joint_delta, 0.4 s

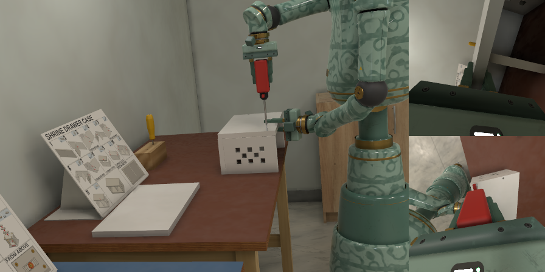R joints 79 -4 -87 87 115 -114 42, 362 93 1123, 0 -1 -100, 100 -7 0, 42. L joints 2 5 -62 72 -97 -53 46, 363 -52 939, 94 -34 0, 0 0 -100, 17. Torso joints 506. Base. Camera 298 1729 1297, 17 -96 -21, -98 -15 -11

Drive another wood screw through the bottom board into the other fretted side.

R505501501500506498501490 L498501503505508511487483 B500500500
